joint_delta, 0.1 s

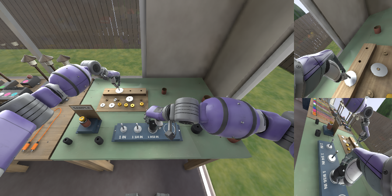R joints 78 47 -81 130 41 -61 36, 378 -30 86, 1 0 -100, 64 77 1, 35, tips 15 21 124, 23 71 126, 6 71 125, -10 42 60. L joints 84 34 -61 59 72 -49 -13, 672 202 83, 4 -3 -100, -87 50 -5, 0, tips 15 -37 125, 16 -57 126, 6 -44 74, -10 -40 65. Torso joints 464. Base. Head 0 48. Camera 150 0 529, 67 0 -74, 0 -100 0

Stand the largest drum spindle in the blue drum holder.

R492499497495491506499484t500505499i500497500m500498500r500500500 Lt501493497i501507497m500500497r500500497 B500500500
